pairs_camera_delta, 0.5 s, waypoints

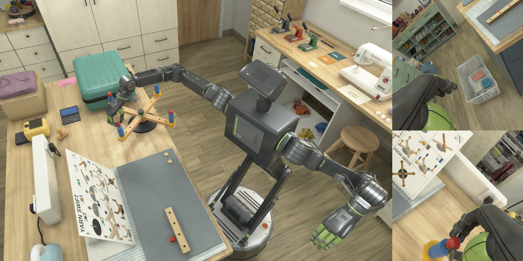R -410 -41 1381, 1 70 71, -79 44 -42, 15, tips 15 32 124, 24 62 125, 6 62 125, -10 43 56, -22 42 51. L 469 368 955, 0 69 72, 86 -38 36, 96, tips 15 12 123, 21 -106 124, 4 -106 125, -13 -107 122, -28 -104 102. Base. Camera 1150, 0 -69 -72

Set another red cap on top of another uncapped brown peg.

R: position x=+0 y=+6 z=+8 grip=-14 thumb thumb_x=+1 thumb_y=+9 thumb_z=-2 index index_x=-1 index_y=-5 index_z=-2 middle middle_x=+0 middle_y=-4 middle_z=-2 ring ring_x=+0 ring_y=-1 ring_z=+0 little little_x=+0 little_y=+0 little_z=+0 | base forward=+0 left=+0 turn_left=+0.0
